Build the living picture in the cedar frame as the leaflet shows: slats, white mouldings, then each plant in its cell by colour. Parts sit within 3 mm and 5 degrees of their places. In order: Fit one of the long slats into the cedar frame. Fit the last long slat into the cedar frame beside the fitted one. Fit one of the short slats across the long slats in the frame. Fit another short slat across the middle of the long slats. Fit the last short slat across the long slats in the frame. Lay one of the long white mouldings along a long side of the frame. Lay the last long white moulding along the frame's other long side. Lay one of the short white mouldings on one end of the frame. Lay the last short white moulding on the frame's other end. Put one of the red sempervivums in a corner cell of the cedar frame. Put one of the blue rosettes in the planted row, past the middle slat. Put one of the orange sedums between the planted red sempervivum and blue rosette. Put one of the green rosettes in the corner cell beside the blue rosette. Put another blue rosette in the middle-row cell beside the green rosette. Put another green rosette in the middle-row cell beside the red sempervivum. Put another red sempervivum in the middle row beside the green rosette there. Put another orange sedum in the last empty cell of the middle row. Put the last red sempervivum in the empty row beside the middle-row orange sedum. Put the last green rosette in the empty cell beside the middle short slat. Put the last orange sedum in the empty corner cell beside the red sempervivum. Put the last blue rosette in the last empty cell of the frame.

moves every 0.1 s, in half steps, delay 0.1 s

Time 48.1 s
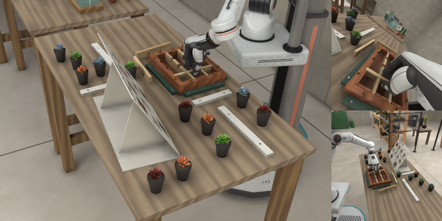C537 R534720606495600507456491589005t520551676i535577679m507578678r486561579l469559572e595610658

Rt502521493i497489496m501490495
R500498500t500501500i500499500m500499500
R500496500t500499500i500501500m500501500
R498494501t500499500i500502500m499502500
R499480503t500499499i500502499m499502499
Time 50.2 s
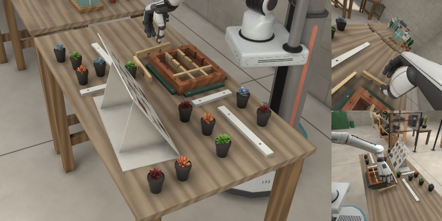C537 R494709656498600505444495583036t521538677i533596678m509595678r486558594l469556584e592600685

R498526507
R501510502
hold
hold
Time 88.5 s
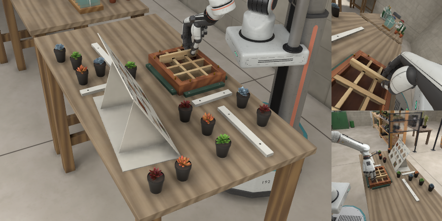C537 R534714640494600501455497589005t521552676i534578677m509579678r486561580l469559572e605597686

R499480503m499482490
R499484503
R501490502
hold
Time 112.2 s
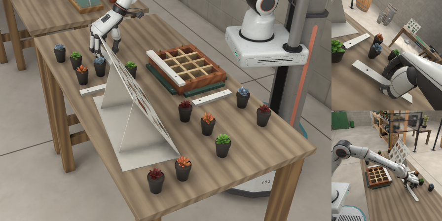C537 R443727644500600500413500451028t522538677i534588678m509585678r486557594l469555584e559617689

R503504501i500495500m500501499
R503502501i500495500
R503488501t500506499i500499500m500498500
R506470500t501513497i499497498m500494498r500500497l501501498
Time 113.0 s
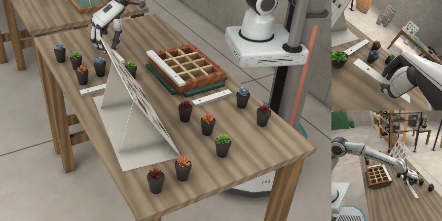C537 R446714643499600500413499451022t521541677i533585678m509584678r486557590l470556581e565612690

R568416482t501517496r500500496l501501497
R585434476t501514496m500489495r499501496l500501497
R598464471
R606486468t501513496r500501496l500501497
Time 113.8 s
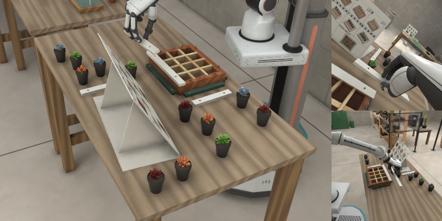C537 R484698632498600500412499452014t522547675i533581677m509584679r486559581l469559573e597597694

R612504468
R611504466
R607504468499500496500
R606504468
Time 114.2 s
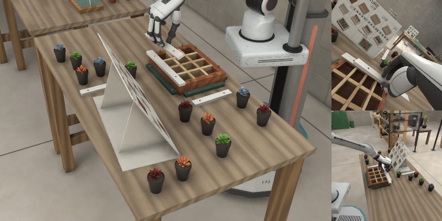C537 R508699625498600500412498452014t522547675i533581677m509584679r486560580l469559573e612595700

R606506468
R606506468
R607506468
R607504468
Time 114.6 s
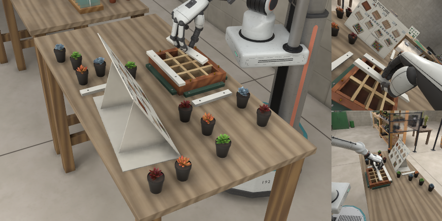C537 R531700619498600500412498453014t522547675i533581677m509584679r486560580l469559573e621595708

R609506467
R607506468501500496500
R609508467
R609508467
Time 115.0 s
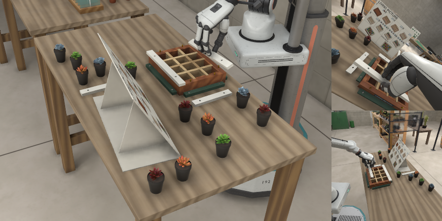C537 R554701612498600500412498453014t522547675i533581677m509584679r486560580l469559573e624596717

R607514468501500496500t501512497i500495499m499486493r500501499
R607518468
R607522468501500496500
R604522469
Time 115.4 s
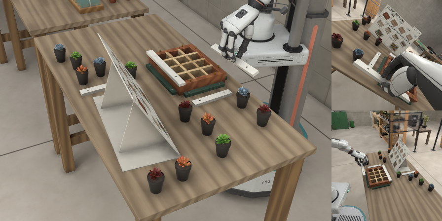C537 R577704605498600500411498454014t522546676i533581678m509584679r486561580l469559572e619596718

R588518473
R571514479
R547510488
R526506495
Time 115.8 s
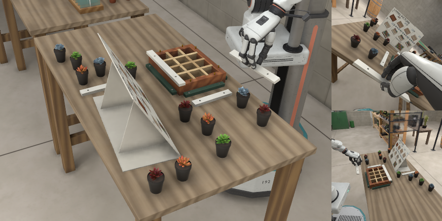C537 R595708600498600500411498454015t522546676i534580678m509584679r486561580l469559572e616595712

R510502499
hold
hold
hold
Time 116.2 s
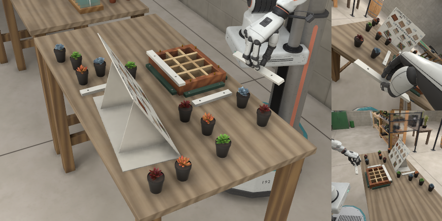C537 R597708599499600500411499454015t522546676i534580678m509584679r486561580l469559572e616595710

hold
hold
R498500501
hold
hold
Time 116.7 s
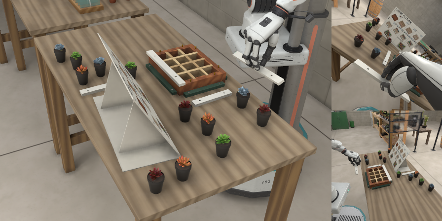C537 R597708599499600500411500454015t522546676i534580678m509584679r486561580l469559572e616595710

R499498503
hold
R496498501500502500500
R481492500
R464486496500500500500i499497498m499486492
R447482494
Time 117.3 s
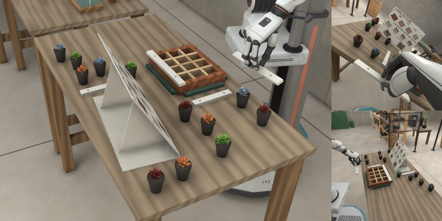C537 R595708599499600500411500454015t522546676i534580678m509584679r486561580l469559572e616595710

R436480493
R425480497
R418480497
R413484501
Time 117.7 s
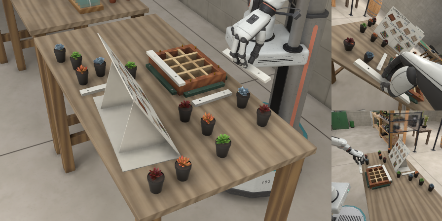C537 R582704597500600501411501454015t522546676i533581677m508583678r486561579l469559572e617595710

R411488506
R411492513
R412496517
R414498520
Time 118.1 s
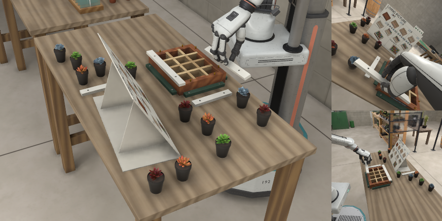C537 R563702598501600501411501454015t522546676i533581677m508583678r486561579l469559572e618595707

R416500526
R417504536
R421508541
R433512545
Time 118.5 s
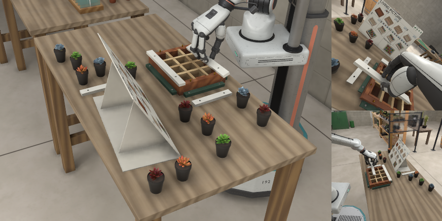C537 R545702602501600501411501454015t522546676i533581677m508583678r486561579l469559572e617595704

R446512545
R460512542
R469510537
R480508528
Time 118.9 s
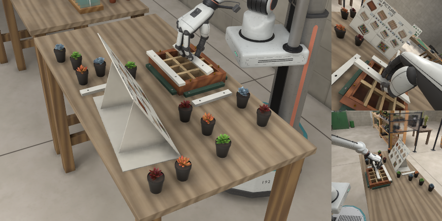C537 R532705611501600500411501454015t522546676i533581677m508583678r486561579l469559572e616595703

R488506521
hold
hold
R501498502
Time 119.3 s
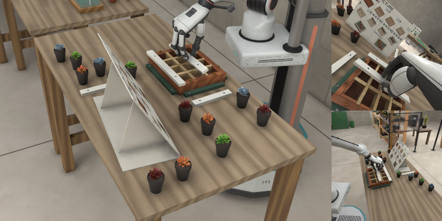C537 R529707615500600500411500454015t522546676i533581677m508583678r486561579l469559572e617595704

hold
R501498504501500502500
R505502507499500504500
R512504510499498509500
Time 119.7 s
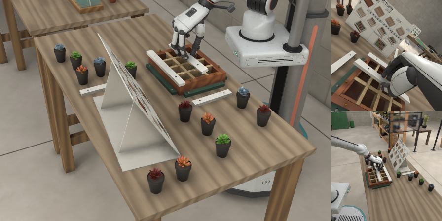C537 R529707615500600500411500454015t522546676i533581677m508583678r486561579l469559572e617595704

R518508515499498515500
R523510517498498518500
R526512518496498518500
R525514517498498518500
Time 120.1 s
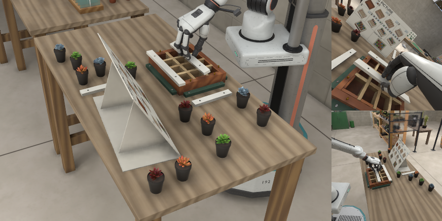C537 R532709618490599499412491453015t522546676i533581677m508583678r486561579l469559572e620595708

R520512514499498515500
R512508510498500513500
R507510508t500513497i500497500
R503512503
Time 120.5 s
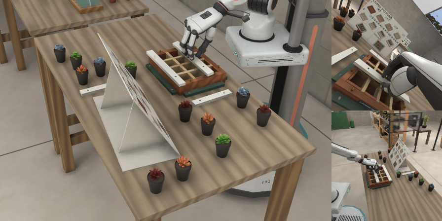C537 R535711620477597497415479452015t522546676i533581677m508583678r486561579l469559572e623595713

R500510500
R498508501
hold
hold
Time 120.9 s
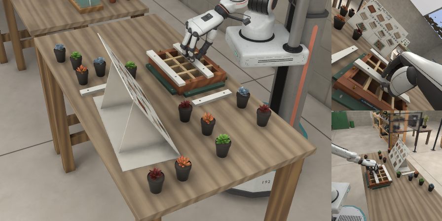C537 R535713621477597497415478452015t522546676i533581678m508583678r486561579l469559572e622595712

hold
Rt500507498i500499499m500493496
R501498502t499500500i500499500m500501500
Rt500499500i500501500
Rt500498500i500502500m500502500
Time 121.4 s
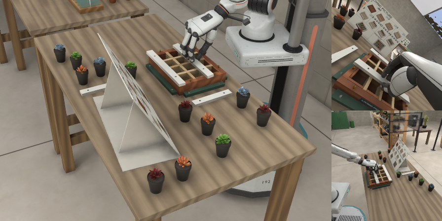C537 R535713621477597497415478452016t522545676i534581677m508584678r486561579l469559572e622595712

Rt500498500i500503500m500502500
Rt500497500i500504500m500503500
Rt500492500i500511500m500509500r500500504l501498503
Rt500488500i500516500m500514500r500498505l501496505
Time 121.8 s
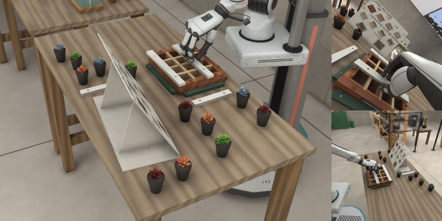C537 R535713621477597497415478452021t521542677i534584678m508586678r486561579l469559572e622595712

Rt500489500i500515501m501514500r500497510l501497507
Rt500495500m501508500l500499504
Rt500498500i500504500r500500505l500500503
Rr500500503l500500502
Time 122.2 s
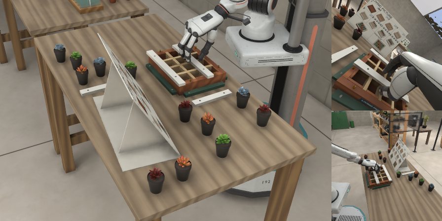C537 R535713621477597497415478452048t521531676i534601678m509602678r486558589l469556579e622595712

Rr500500503l501500502
Rl501500502
Rr500499502l501500503
R501498502
R501496502499500498500l500500502
R499496498501500496500
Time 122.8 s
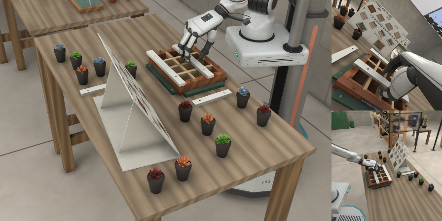C537 R535713621477597497415478452050t521531676i534602678m509602678r486557593l470556584e622595712

R499494496501500491500
R500494494502500487500
R501492491501502485500
R500492489503502484500
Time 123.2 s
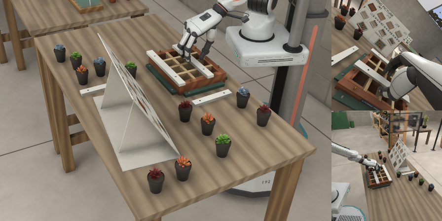C537 R536712620483599498413484452050t521531676i534602678m509602678r486557594l469556584e622595711

R499494490503502484500
R499494492501502485500
R502494493500500487500
R502494495500500489500
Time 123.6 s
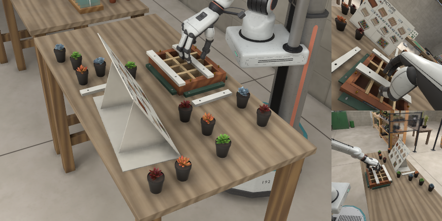C537 R537711617495600500411496454050t521531676i534602678m509602678r486557594l469556584e620595708

hold
R500498500
hold
hold
R499514503t500505500i500496500m500495500
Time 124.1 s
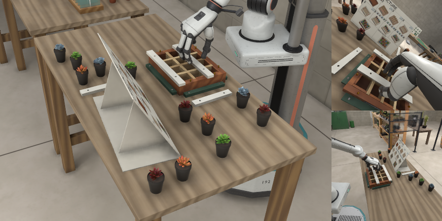C537 R537711616500600501411500454050t521531676i534602678m509602678r486557594l469556584e619595707

R496526501500498500500
R498526501i500496500m500495500
R499516503t500504500i500496500m500495500
Ri500496500m500495500
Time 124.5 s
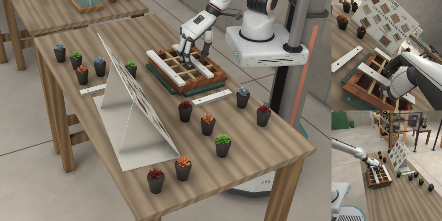C537 R537715616500600501412500453041t521535676i534598678m509597678r486557594l469556584e617595704

Rt500504500i500496500m500495500
R501498502t500504500i500496500m500495500
Rt500504500i500496500m500495500
Rt500504500i500496500m500494500
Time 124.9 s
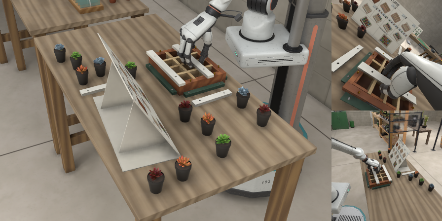C537 R537716616500600501412500453031t522539677i534593678m509591678r486557594l469556584e617595704

Rt500504500i500496500m500494500
Rt500499500i500496500m500500499
Ri500496500
Ri500495500
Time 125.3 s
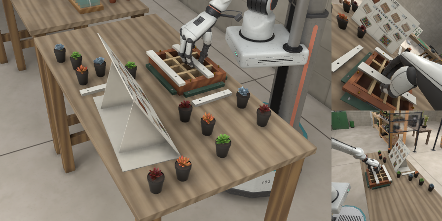C537 R537716616500600501412500453026t522541677i534588678m509587679r486557594l469556584e617595704

Rt500506499i500499500m500496500
R501494502t501514497i499498498m500493498r500501497l501500497
R501484502t501520495i499495497m500491497r500500496l501501496
R503474503t501519495i499493497m499491496r500500496
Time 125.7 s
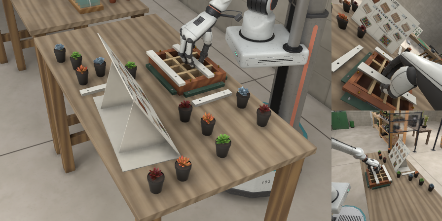C537 R537716616500600501412500453024t522541677i534587678m509587678r486557593l470556584e617595704

R509468507i499492498r500500496l501501496
R517470511r500500496
R524476513r500500496l501501497
R520488510r500501496l500501497
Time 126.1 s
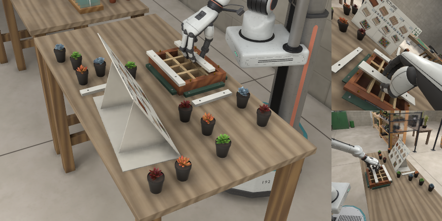C537 R539710617500600500412500453023t522543677i534587677m509587678r486557587l470557579e621595709

R508494506
Rr499501496l500501497
hold
R501500502t501517495r499501497l500501497
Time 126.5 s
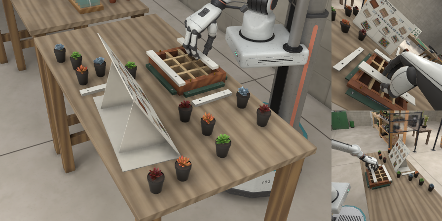C537 R541708618500600501412500453023t522543677i534587678m508587678r486558583l470558575e623595712

hold
R503498501r500502498 B501499500
R504498499
R506498498 B503498500
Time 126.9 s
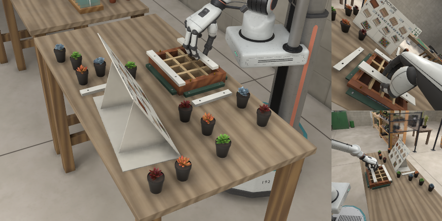C537 R541708618500600501412500453023t522543676i534587678m508587678r486559580l469559572e623595712

R509500497r499502499 B504497500
R509500497 B505496500
R511498494 B505496500
R514498493 B506495500
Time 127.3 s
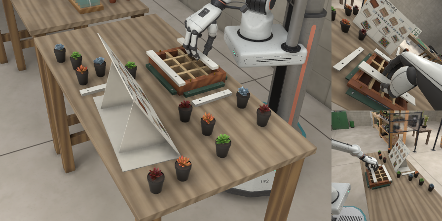C537 R541708618500600501412500453023t522543676i534587678m508587678r485561579l469559572e621595713

R516498492 B507494500
R516500492 B507494500
R517500489499500498500 B508493500
R521500488 B509492500
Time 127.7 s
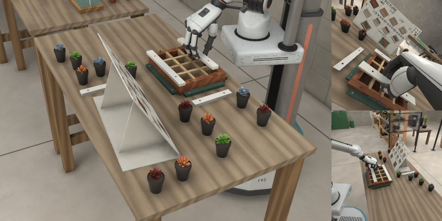C537 R541708618500600501412500453023t522543676i534587678m508587678r485561579l469559572e617595716

R521498488 B510492500
R521498488 B510492500
R522498486 B511491500
R524500485 B511491500
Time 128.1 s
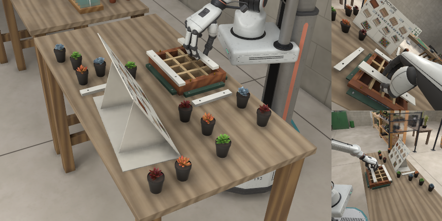C537 R541708618500600501412500453023t522543676i534587678m508587678r485561579l469559572e612595719

R525500487 B512490500
R528498484 B512490500
R528498484 B512490500
R528498484 B513490500
